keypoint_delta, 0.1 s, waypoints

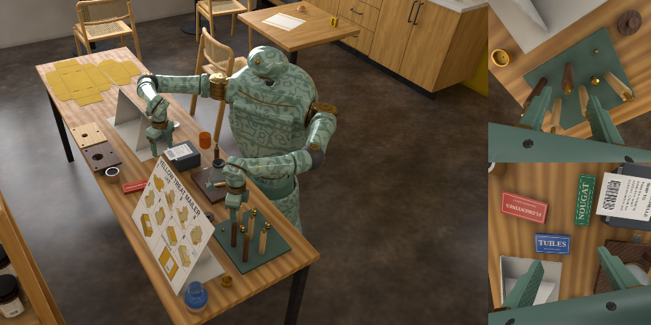R -292 1095 1352, 0 100 0, 61 0 79, 74. L 12 1104 1015, 1 100 0, 20 0 98, 49. Base. Camera 1292, 3 65 76, 100 -4 0

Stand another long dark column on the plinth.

R500501501500499499500499500 L500520500 B500500500
